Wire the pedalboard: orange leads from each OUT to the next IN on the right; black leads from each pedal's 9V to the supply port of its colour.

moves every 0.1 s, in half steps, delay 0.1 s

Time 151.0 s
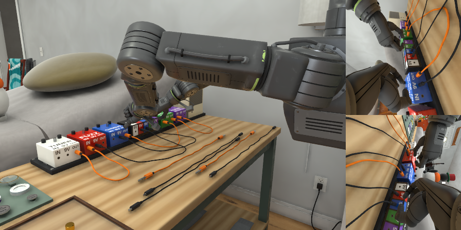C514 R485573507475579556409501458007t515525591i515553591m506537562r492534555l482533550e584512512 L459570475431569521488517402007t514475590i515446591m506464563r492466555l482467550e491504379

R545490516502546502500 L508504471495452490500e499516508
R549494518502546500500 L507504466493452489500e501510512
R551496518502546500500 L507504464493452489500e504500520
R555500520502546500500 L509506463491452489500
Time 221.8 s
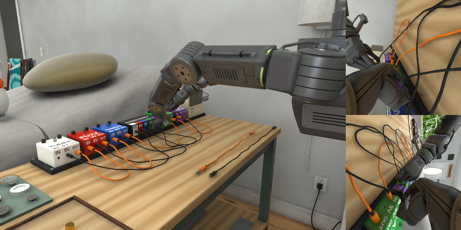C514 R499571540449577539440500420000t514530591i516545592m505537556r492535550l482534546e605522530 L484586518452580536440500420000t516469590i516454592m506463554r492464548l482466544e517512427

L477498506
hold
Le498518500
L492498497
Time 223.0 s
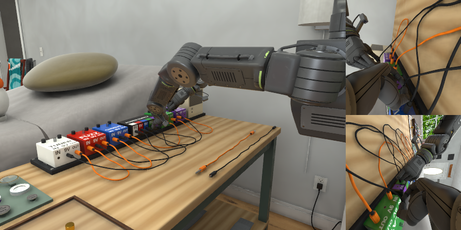C514 R499572540449577539440500420000t514530591i516545592m505537556r492535550l482534546e606522530 L483586517451579536440500420000t514469591i516454593m506463555r492464548l482466544e515512425

Lt501495498r499500500
Lt501496498i501504497
L504498494t500500499i500500498m500501503r500500502l500500501e494512496
L506496494t500504500i499495499m500500505r500503504l500501503e495508492
L507494492t500506500i499493500m500500505r500501503
R502498494 L507482492t500506500i499493500m499500505
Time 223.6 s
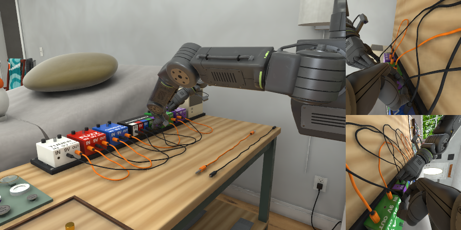C514 R499572540449577539440500420000t514530591i516545592m505537556r492535550l482534546e606522530 L483586517451579536440500420000t514469590i515452591m506463558r492465551l482466546e514513424

R506500494 L507466492502500502500t500503500i499497500r500500502l500500501
R517510489 L511446493504500504500i500499500r500501503l500500501
R529528484 L512428495504500504500l500500501
R533546483500498500500e521518508 L510428501504500504500r500500502l501500501
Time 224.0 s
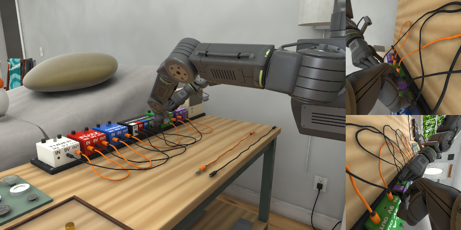C514 R500572540449577539440500420000t514530591i516545592m505537556r492535550l482534546e607522531 L484582516450579537440500420007t514474590i515446592m505463562r491466554l482467548e513508422

R527562488e514530501 L501446508l501500501
R515562493e498536496 L495468514502502502500l501500501
R504554496e495536492 L491486513l500500501
R500534496e492526493 L495494510502500502500l500500501e500518506
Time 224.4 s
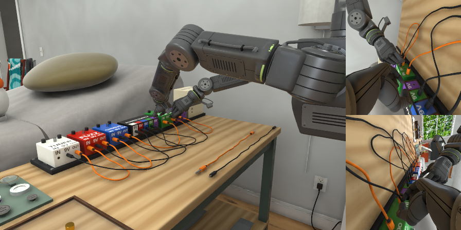C514 R504581538448577538440500420000t514530591i516545592m505537556r492535550l482534546e610525531 L485572517449577538440500420007t514474590i515446592m505463562r492466555l482467549e514501422

R500516498e494516496 Le496514502
Re496508496
hold
L500498498
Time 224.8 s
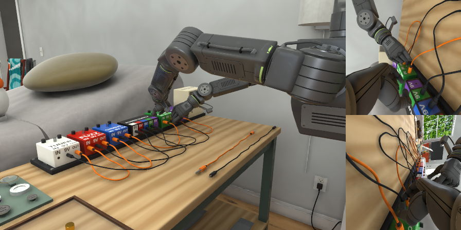C514 R504586538448577538440500420000t514530591i516545592m505537556r492535550l482534546e609528531 L484571519448576539440500420007t514474590i515446592m505463562r491466556l482467550e514503422

hold
hold
R500496498498500498500
R500496500
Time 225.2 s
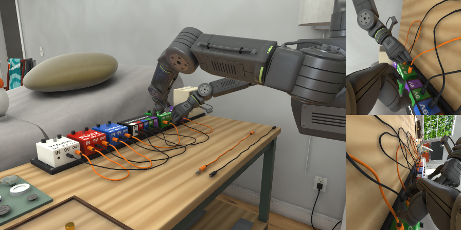C514 R504586538449577538440500420000t514530591i516545592m505537556r492535550l482534546e609528531 L484571519448576539440500420007t514474590i515446592m505463562r491466556l482467550e514503422

R498496500496502496500
R498498502496502496500
R496496502
R494496504
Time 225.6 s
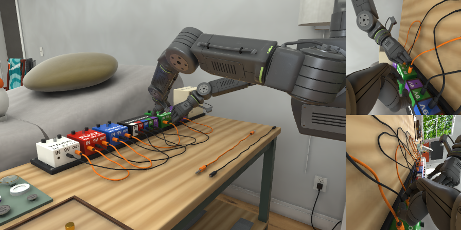C514 R504586538450578537440500420000t514530591i516545592m505537556r492535550l482534546e608528530 L484571519448576539440500420007t514474590i515446592m505463562r491466556l482467550e514503422

R492496503
R490498505
R490500505
R490498505
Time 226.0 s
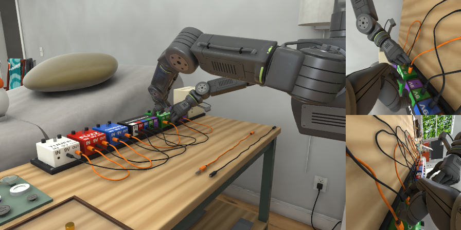C514 R503585539451579537440500420000t514530591i516545592m505537556r492535550l482534546e606529529 L484571519448576539440500420007t514474590i515446592m505463562r491466556l482467550e514503422

R492498503
hold
hold
Ri501495498
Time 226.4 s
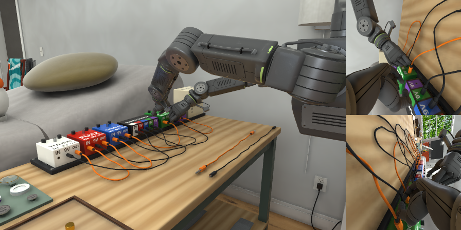C514 R501585540451579537440500420000t515530591i516546592m505537556r492535550l482534546e605530529 L484571519448576539440500420007t514474590i515446592m505463562r491466556l482467550e514503422

Rt500505498r500501499
Rm500500499l500500499
R500498502i500495497m500500498r500501498
R496498504
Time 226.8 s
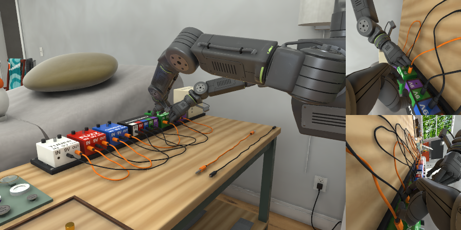C514 R501585540451579537440500420000t516530591i516546592m505537556r492535550l482534545e605530528 L484571519448576539440500420007t514474590i515446592m505463562r491466556l482467550e514503422

R491498507
R489498509
R487498511
R487498513
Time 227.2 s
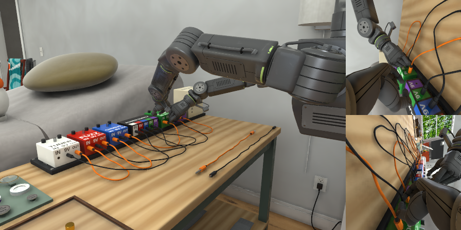C514 R500585541451579537440500420000t516530590i516546591m505537554r492536549l482534545e604530528 L484571519448576539440500420007t514474590i515446592m505463562r491466556l482467550e514503422

R489498511
R491498511
R495498510
R502498502
